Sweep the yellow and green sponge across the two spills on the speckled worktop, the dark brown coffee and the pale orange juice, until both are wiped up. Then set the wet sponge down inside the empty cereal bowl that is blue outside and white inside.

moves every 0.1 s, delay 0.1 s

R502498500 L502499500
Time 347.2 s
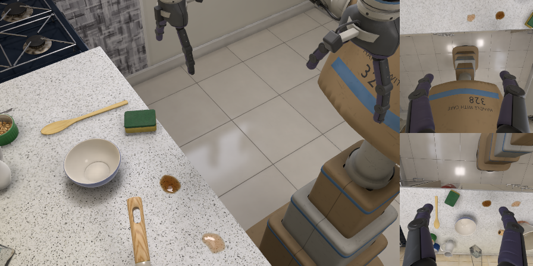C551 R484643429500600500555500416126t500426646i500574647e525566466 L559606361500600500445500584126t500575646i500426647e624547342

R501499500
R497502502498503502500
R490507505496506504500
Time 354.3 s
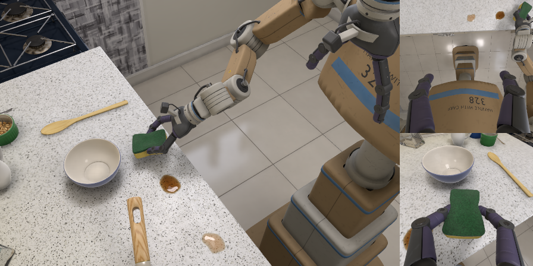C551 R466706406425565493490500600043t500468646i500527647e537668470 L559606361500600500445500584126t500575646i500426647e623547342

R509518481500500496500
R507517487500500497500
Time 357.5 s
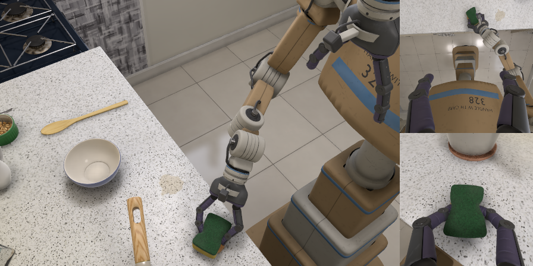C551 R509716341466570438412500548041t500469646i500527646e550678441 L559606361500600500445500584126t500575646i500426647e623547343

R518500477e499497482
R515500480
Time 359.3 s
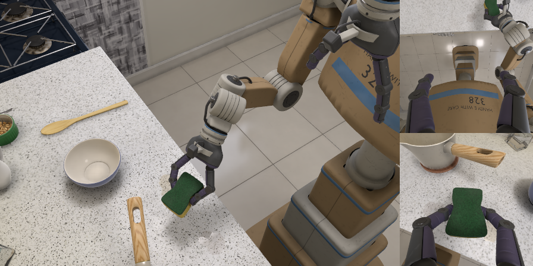C551 R488695364457573447423501564042t500469646i500527646e557679431 L559606361500600500445500584126t500575646i500426647e623547343

R454487530502509500500
R452490527501508499500
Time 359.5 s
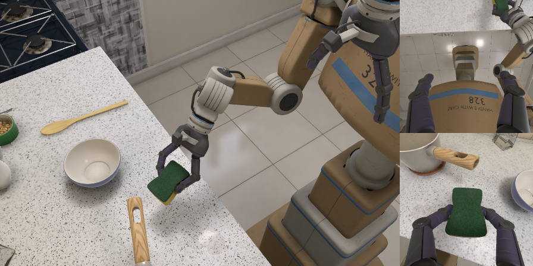C551 R477692372453574451428500569042t500469646i500527646e551675427 L559606361500600500445500584126t500575646i500426647e623547343

R449492522501508499500e458484519
R449495518501508500500
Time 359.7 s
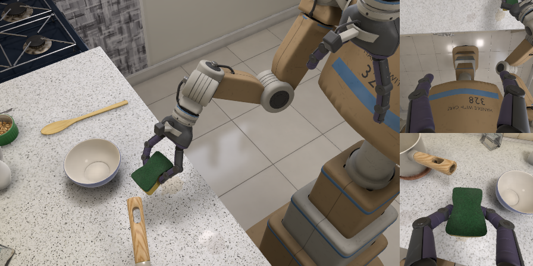C551 R466691377452575454432501573042t500469646i500527646e543672429 L559606361500600500445500584126t500575646i500426647e623547343

R448497517501509500500
R447497517501509500500
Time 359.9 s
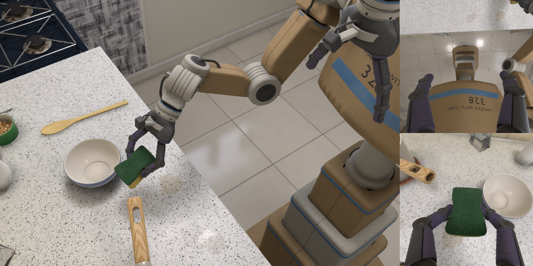C551 R458691380450575457435501576042t500469646i500527646e539670432 L559606361500600500445500584126t500575646i500426647e623547343

R450499517501508500500
R454503518501507500500
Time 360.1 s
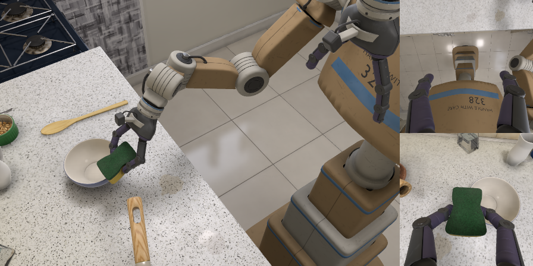C551 R444691384448576461441501581042t500469646i500527646e528662437 L559606361500600500445500584126t500575646i500426647e624547342

R465506517500506500500
R476506515500505501500
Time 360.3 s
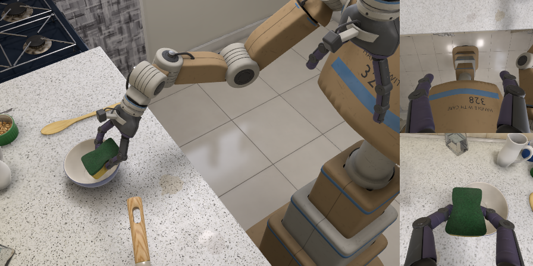C551 R434692388447577464445501583042t500469646i500527646e523657438 L559606361500600500445500584126t500575646i500426647e624547342

R489503509
hold
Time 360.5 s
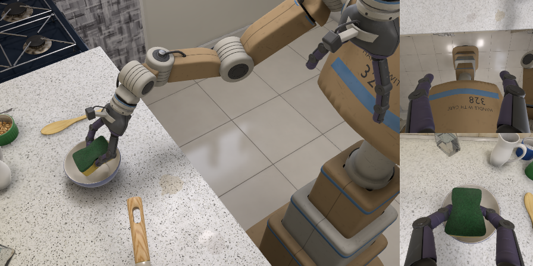C551 R431694390446577465447501585042t500469646i500527646e522656439 L558606361500600500445500584126t500575646i500426647e624547342

hold
hold
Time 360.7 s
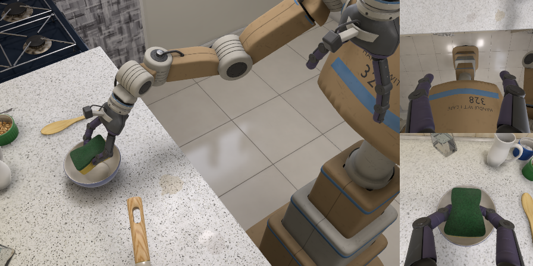C551 R430694391445577466447500585042t500469646i500527646e522656439 L559606361500600500445500584126t500575646i500426647e624547342

hold
hold
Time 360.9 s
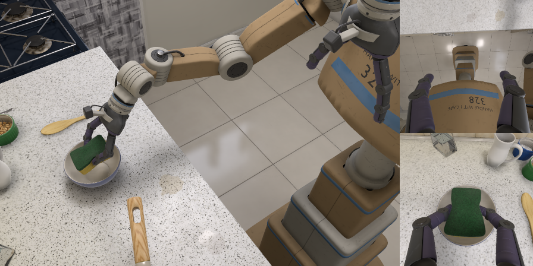C551 R430694391445576466447500585042t500469646i500527646e522656439 L559606361500600500445500584126t500575646i500426647e624547342

R501508500
R501518500
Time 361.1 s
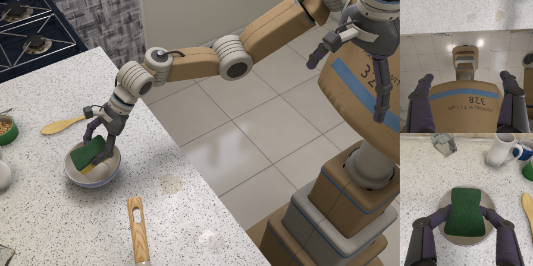C551 R430694391445576466447500585042t500469646i500527646e522656439 L559606361500600500445500584126t500575646i500426647e624547342

R502524501
R502522501
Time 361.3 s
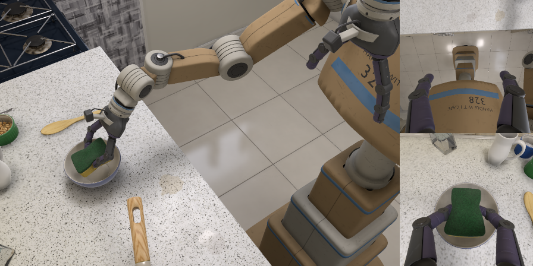C551 R429698391445576466447500585042t500469646i500527646e522656439 L559606361500600500445500584126t500575646i500426647e624547342

R502519501
R502514500
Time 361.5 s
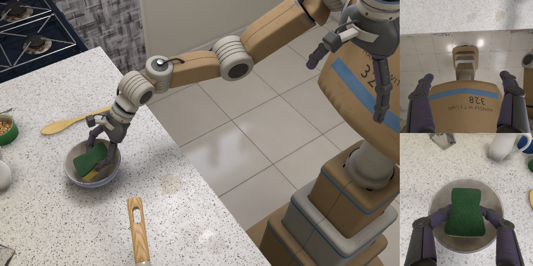C551 R429703391445576466447500585042t500469646i500527646e522657439 L559606361500600500445500584126t500575646i500426647e624547342

R503507500
hold
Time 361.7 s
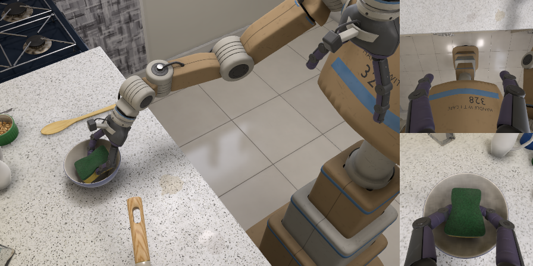C551 R429707391445576466447500585042t500469646i500527646e522657439 L559606361500600500445500584126t500575646i500426647e624547342

hold
hold
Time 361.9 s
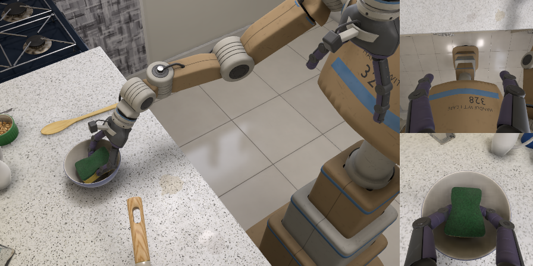C551 R429707391445576466447500585042t500469646i500527646e523657439 L559606361500600500445500584126t500575646i500426647e624547342

hold
hold
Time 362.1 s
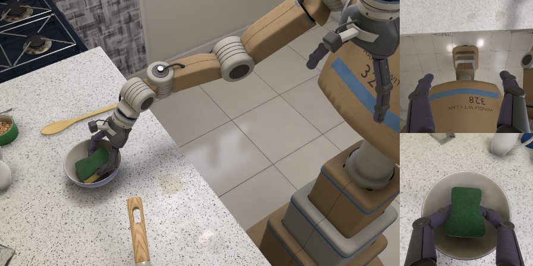C551 R429707391445576466447500585042t500469646i500527646e523657439 L559606361500600500445500584126t500575646i500426647e624547342

R502497500t500500499i500498500
R502496500t500492500i500509500
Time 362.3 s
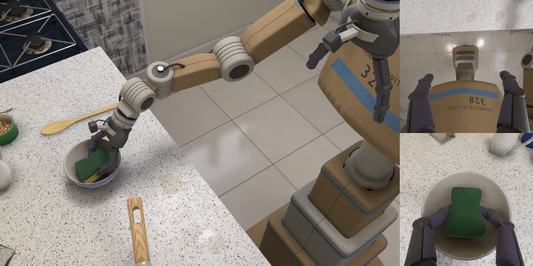C551 R429708391445576466447500585042t500469646i500527646e523657439 L559606361500600500445500584126t500575646i500426647e624547342

R502495500t500488500i500516500
R502495500t500489500i500515499
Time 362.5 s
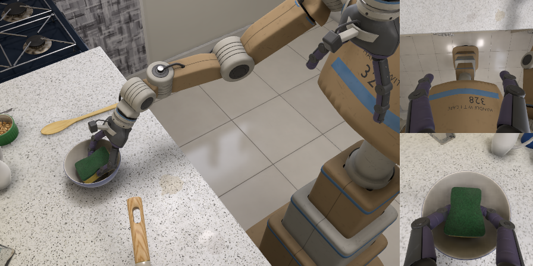C551 R429707391445576466447500585053t500463646i500533647e523657439 L559606361500600500445500584126t500575646i500426647e624547342

R502494500t500492500i500513499
R502493500t500497500i500505500
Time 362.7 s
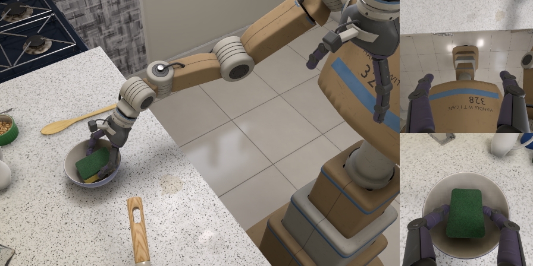C551 R429707391445576466447500585066t500457646i500540647e523657439 L559606361500600500445500584126t500575646i500426647e624547342

R502491500
R502489500t500501500
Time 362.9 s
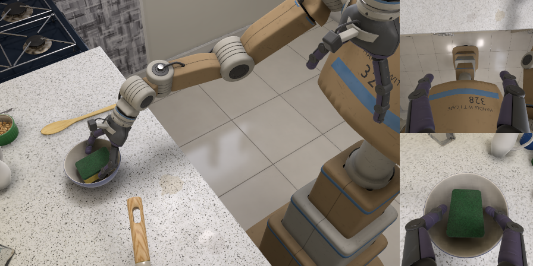C551 R429706391445576466447500585076t500454646i500546646e523657439 L559606361500600500445500584126t500575646i500426647e624547342

R503484500i500499500e496496502
R504477501
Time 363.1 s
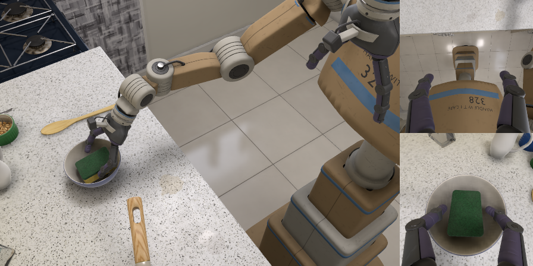C551 R429704391445576466447500585075t500454646i500545647e523657439 L559606361500600500445500584126t500575646i500426647e624547342

R506471502
R509464503
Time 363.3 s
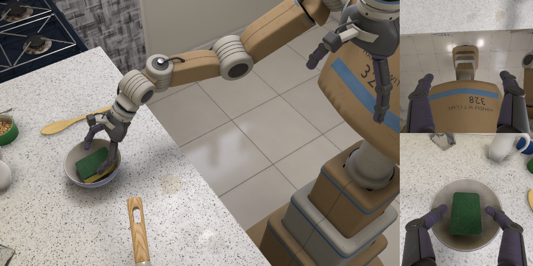C551 R430700392445576466447500585074t500454646i500545647e522657440 L559606361500600500445500584126t500575646i500426647e624547342

R512460504
R515459507
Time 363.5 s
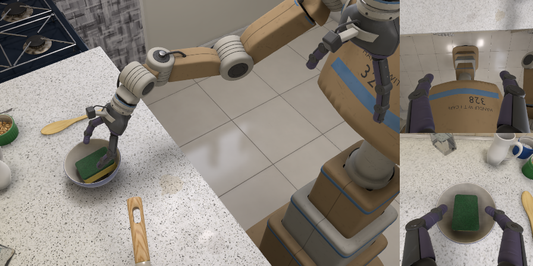C551 R431693392445576466447500585074t500454646i500545646e523658440 L559606361500600500445500584126t500575646i500426647e624547342

R517461509
R516471508
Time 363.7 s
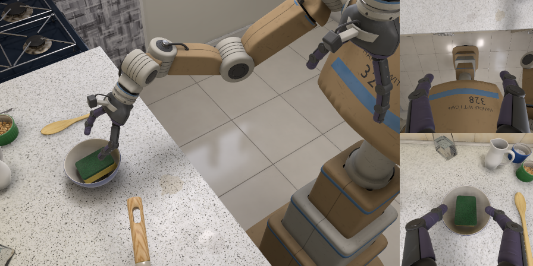C551 R434683394445576466447500585074t500454646i500545646e524658438 L559606361500600500445500584126t500575646i500426647e624547342

R513480507501500499500
R508489504
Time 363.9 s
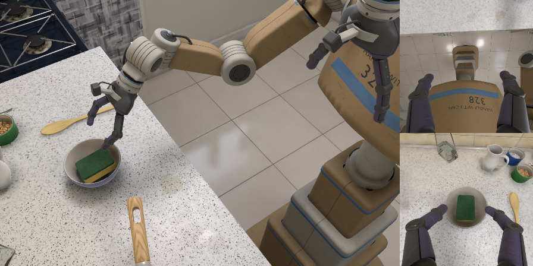C551 R437678396445576466448500585074t500454646i500545646e525659435 L559606361500600500445500584126t500575646i500426647e624547343

hold
hold
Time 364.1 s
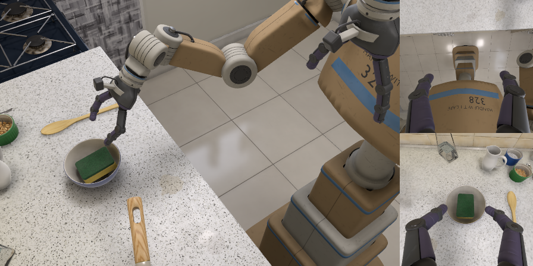C551 R438677397445576466448500585074t500454646i500545646e525658434 L559606361500600500445500584126t500575646i500426647e624547343

hold
hold
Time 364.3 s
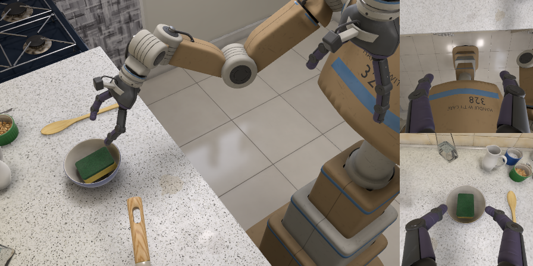C551 R438677397445577466448500585074t500454646i500545646e525658434 L559606361500600500445500584126t500575646i500426647e624547343

hold
R503498499
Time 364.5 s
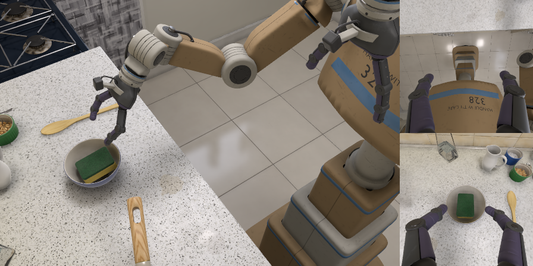C551 R438677397445577467448500585074t500454646i500545646e525658434 L559606361500600500445500584126t500575646i500426647e624547343

hold
R503498499
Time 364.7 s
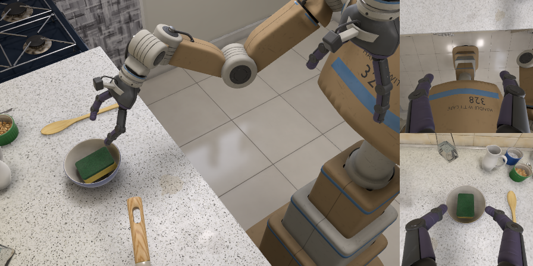C551 R438676397445577466448500585074t500454646i500545646e525658434 L559606361500600500445500584126t500575646i500426647e624547342

hold
hold
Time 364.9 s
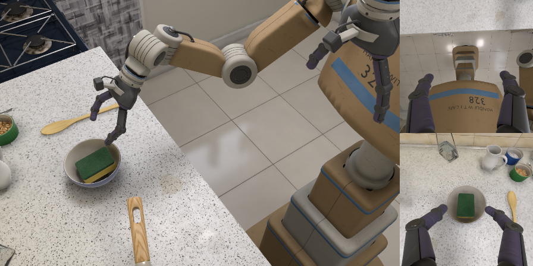C551 R439677397445577466448500585074t500454646i500545646e525658434 L559606361500600500445500584126t500575646i500426647e624547342

hold
hold
